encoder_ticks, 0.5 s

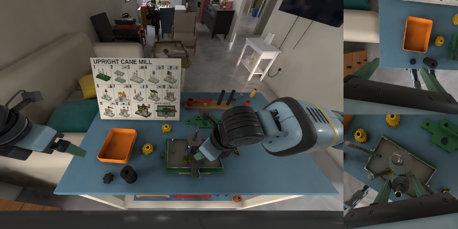R joints 103 43 -86 134 70 -82 47, 382 -111 93, 19 19 -96, 70 -72 -1, 52. L joints 117 80 -80 143 93 -92 53, 342 311 185, 16 -2 -99, -18 -98 -1, 110. Torso joints 423. Base. Head 0 48. Camera 184 0 510, 67 0 -74, 0 -100 0
3216,2540,1068,3575,2840,1115,2578,52,3382,2957,1143,3672,3102,1001,2647,110,423,0,0,2048,2048,2594

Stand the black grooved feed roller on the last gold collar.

3252,2539,1104,3583,2900,1087,2582,52,3382,2957,1144,3672,3102,1001,2647,110,423,0,0,2048,2048,2594
